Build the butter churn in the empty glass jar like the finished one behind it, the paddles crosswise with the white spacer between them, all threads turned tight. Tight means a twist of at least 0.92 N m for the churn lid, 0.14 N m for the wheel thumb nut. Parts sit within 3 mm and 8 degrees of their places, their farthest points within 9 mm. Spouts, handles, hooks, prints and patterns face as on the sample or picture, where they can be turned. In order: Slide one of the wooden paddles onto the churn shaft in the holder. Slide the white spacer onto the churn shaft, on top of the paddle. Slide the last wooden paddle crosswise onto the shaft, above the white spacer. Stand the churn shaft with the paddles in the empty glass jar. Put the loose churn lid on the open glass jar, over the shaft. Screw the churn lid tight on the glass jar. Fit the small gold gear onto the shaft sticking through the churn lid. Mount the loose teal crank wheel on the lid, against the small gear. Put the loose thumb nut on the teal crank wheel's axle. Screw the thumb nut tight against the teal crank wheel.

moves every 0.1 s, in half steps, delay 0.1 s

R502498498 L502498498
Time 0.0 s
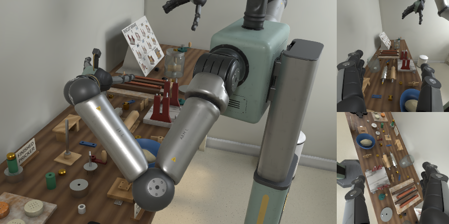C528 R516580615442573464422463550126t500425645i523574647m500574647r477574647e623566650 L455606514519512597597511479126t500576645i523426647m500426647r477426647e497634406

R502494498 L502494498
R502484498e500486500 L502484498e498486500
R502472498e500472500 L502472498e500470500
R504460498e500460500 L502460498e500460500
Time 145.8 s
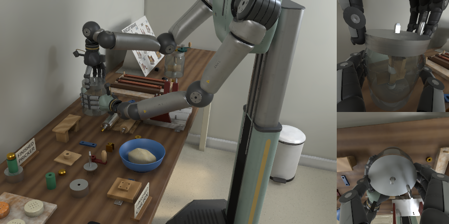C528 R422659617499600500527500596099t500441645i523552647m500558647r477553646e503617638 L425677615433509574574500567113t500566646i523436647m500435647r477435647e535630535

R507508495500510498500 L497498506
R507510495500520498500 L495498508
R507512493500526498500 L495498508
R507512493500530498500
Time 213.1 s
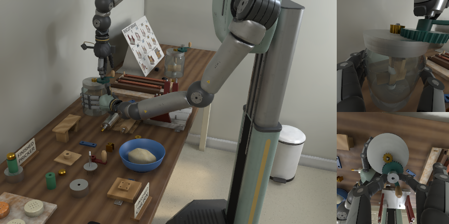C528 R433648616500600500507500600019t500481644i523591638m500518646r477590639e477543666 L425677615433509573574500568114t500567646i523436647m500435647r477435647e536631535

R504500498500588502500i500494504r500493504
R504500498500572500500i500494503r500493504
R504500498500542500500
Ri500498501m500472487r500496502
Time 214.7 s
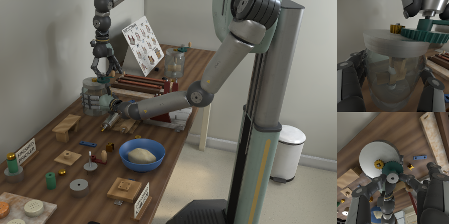C528 R433648616500600500571500571026t500477645i523581644m500521646r477580645e478548668 L425677615433509573574500568114t500567646i523436647m500436647r477436647e536630535

Rt500499500i500509495m500501500r500509495
Rt500499500i500514492m500501500r500515491
R502496498500496500500i500515490r500514491
R502496500500468500500i500512491r500509493
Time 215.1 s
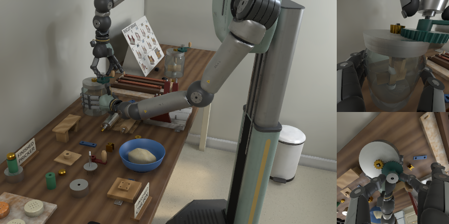C528 R433648616500600500570500571031t500475644i523591638m500523646r477590640e478548668 L425677615433509573574500568114t500567646i523436647m500436647r477436647e535630535

R502498500500436500500i500505495r500505496
R504498498500414500500i500504497r500506495
R504496498500402500500r500506495e498472482
R502496498502400500500r500505496
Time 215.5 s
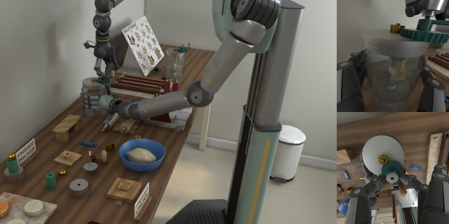C528 R433648616500600500534500594032t500474644i523595636m500524646r477593637e478546667 L425677615433509573574500568114t500567646i523436647m500436647r477436647e535630535

R502496498502398500500i500504496r500505496
R502496500500398498500i500504496
R502496500500400498500
R500498498500410500500i500503498r500504497
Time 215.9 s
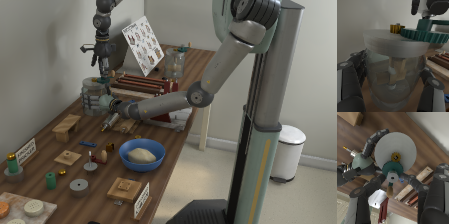C528 R433648616500600500449501586032t500474644i523598633m500524646r477597634e478539664 L425677615433509573574500568114t500567646i523436647m500436647r477436647e536631535

R502498498500426500500i500505496r500504497
R502496498500456500500i500504496
R504498498500484500500i500503497r500504496
Ri500502498
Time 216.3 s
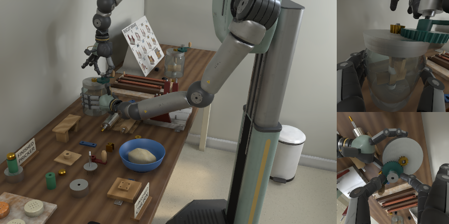C528 R433648616500600499416500555032t500474644i523600631m500524646r477600632e478535662 L425677615433509573574500568114t500567646i523436647m500436647r477436647e536631535

R502498500i500504496
Ri500504496r500503498
hold
Rt500502500i500503498m500497500r500503497
R502496498t500504500m500496500
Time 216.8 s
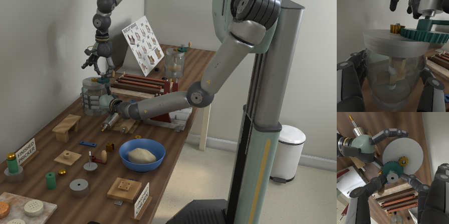C528 R433648616500600499416500555032t500474644i523600632m500524646r477600631e478535662 L425677615433509573574500568114t500567646i523436647m500436647r477436647e536631535

hold
Rt500504500m500496500
Rt500504500m500496500
Rt500499500m500496500
Rt500507498i500498502m500489496r500498502
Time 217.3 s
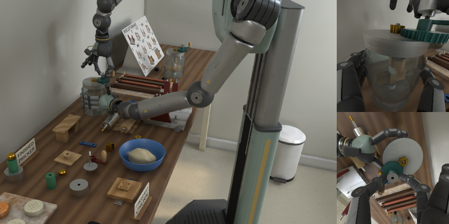C528 R433648616500600499416501555025t500477645i523602629m500520646r477602629e478535662 L425677615433509573574500568114t500567646i523436647m500436647r477436647e536631535

Rt500515494i500494505m500477490r500494505
Rt500522491m500469484
Ri500494505r500494505
Rt500521491i500494505m500470485r500494505
Ri500494505r500493505
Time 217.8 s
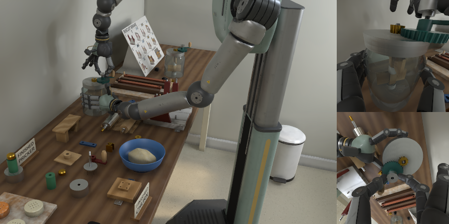C528 R433648616500600499416500555021t500479644i523598633m500518646r477598633e478535662 L425677615433509573574500568114t500567646i523436647m500436647r477436647e536631535

Rt500515494i500493505m500477490r500493505
Rt500509497i500494504m500486495r500493504
R502498498500518500500r500493504
R502498498500548500500i500497502m500486495r500493504
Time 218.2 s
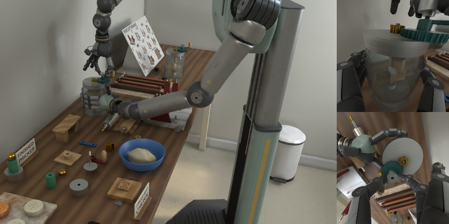C528 R433648616500600499416500555021t500479644i523590640m500518646r477590639e478535662 L425677615433509573574500568114t500567646i523436647m500436647r477436647e536631535

R504500498500576500500i500497502r500493504
R504502498500594500500
R504502498500600502500t500510497i500499500m500484494r500496502
R504502498500602502500t500513496m500481493
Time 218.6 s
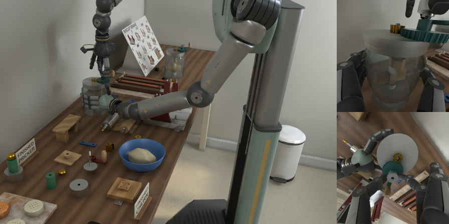C528 R433648616500600499455501589022t500479644i523586642m500518646r477582644e478539664 L425677615433509573574500568114t500567646i523436647m500436647r477436647e536631535

R504502498500602500500t500515495m500478491
R502502498500604500500t500517494i500497502m500475489r500498501
R504502498500598500500t500518493i500495502m500472487
R504502498500588502500t500520491m500469484e500518502
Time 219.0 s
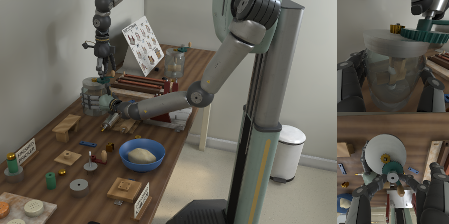C528 R433648616500600500531500595021t500480644i523586641m500518646r477580645e478545667 L425677615433509573574500568114t500567646i523436647m500436647r477436647e535631535

R504502498500562502500i500498501 Le492496499
R504500500500530500500t500520492i500496501
hold
Rt500514495i500496502m500477490r500499500
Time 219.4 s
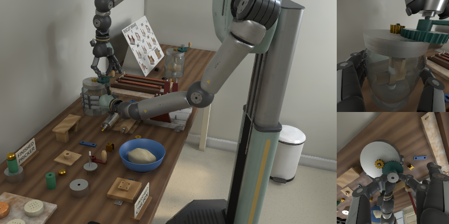C528 R433648616500600499570500572020t500480644i523581644m500518646r477579645e478547668 L425676615433509573574500567114t500567646i523436647m500436647r477436647e535630535

Rt500515494m500475489
Rt500508497m500487495
Rt500501500i500500499m500499500r500501500
Rt500499500m500501500
Ri500501499
hold
Rt500499500m500501500
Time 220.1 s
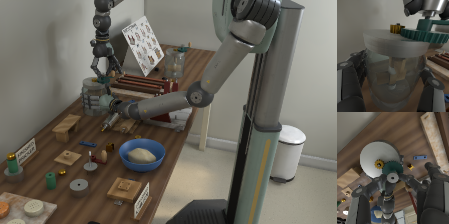C528 R433648616500600499571500571024t500478644i523578644m500520646r477579645e478547668 L425677615433509573574500568114t500567646i523436647m500436647r477436647e535630535

Rt500498500m500503500
Rt500497500
Rm500502500
R502498498
Ri500510495m500501500r500511494
Ri500516491m500502500r500517490
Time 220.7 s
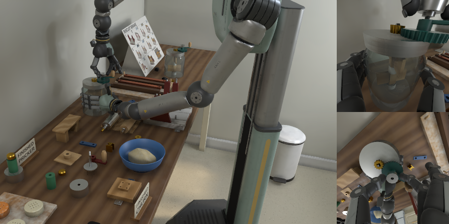C528 R433648616500600499570500571030t500475644i523578644m500522646r477579645e478547668 L425677615433509573574500568114t500567646i523436647m500436647r477436647e535630535

R502498498500482500500r500517489
R502498498502450500500i500515490r500514490
R502496498502424500500t500499500i500511492
R502496498500406500500r500506494
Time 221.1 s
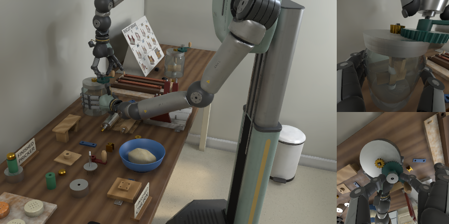C528 R433648616500600500563500578031t500475644i523592637m500524646r477594636e477546667 L425677615433509573574500568114t500567646i523436647m500436647r477436647e535630535

R502496498500398498500
R502496498500394498500i500502498r500502498
R502496498500398500500r500504496
R502496500500398500500r500504496
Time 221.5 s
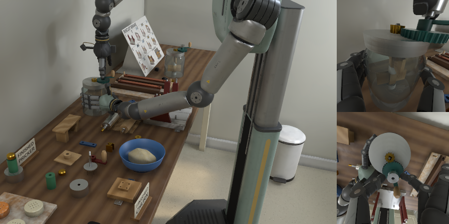C528 R433648616501600500485500599032t500474644i523602630m500524646r477598633e477541665 L425677615433509573574500568114t500567646i523436647m500436647r477436647e535630535

R502496498500402500500
R502496498500412500500r500504496
R504498498502436500500r500504496
R502498498502472500500r500504496
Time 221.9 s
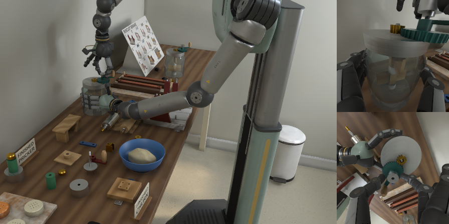C528 R433648616500600499423501563033t500474644i523602629m500524646r477598633e478536663 L425677615433509573574500568114t500567646i523436647m500436647r477436647e535630535

hold
hold
hold
Rt500502500m500498500
Rt500504500m500496500
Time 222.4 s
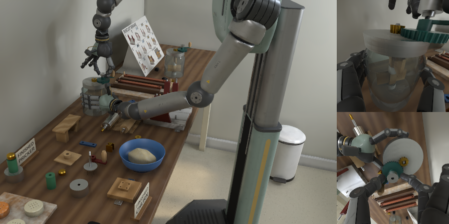C528 R433648616500600500415500553033t500474644i523602629m500524646r477598633e478535662 L425677615433509573574500568114t500567646i523436647m500436647r477436647e535630535

R504496500
Rt500504501m500496501
Rt500504501m500496501
R502498498t500504500m500496500
Rt500503499m500494498r500504496
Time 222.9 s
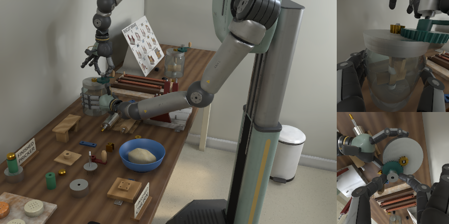C528 R433648616500600500415500553025t500478645i523602629m500520647r477598633e478535662 L425677615433509573574500568114t500567646i523436647m500436647r477436647e535630535

Rt500510496i500495504m500484493r500502499
Rt500517493i500494505m500475488r500498501
Rt500517493i500494505m500475489r500495504
Rt500518493i500494505m500474488r500494505
Rt500515494i500494505m500477490r500493505
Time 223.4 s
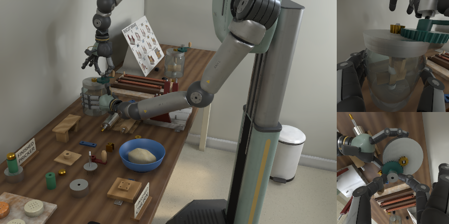C528 R433648616500600500415500553020t500480644i523598633m500518646r477596634e478535662 L425677615433509573574500568114t500567646i523436647m500436647r477436647e535630535

Rt500509497i500493505m500486495r500494505
Rt500508497i500493504m500487495
R502498498500518500500i500493504
R502498498498550500500i500493504m500487495
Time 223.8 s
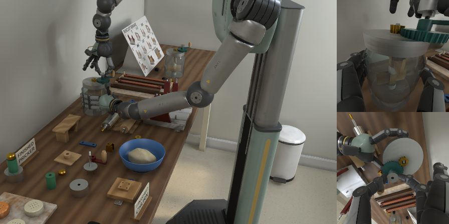C528 R433648616500600500415500553021t500480644i523590639m500518646r477588640e478535662 L425677615433509573574500568114t500567646i523436647m500436647r477436647e535630535

R504500498498578502500i500493504r500498501
R504502498500592502500i500493504r500497502
R504502498500602500500t500510497i500494503m500485495r500497502
R502500498500604500500t500512496m500482493r500497502
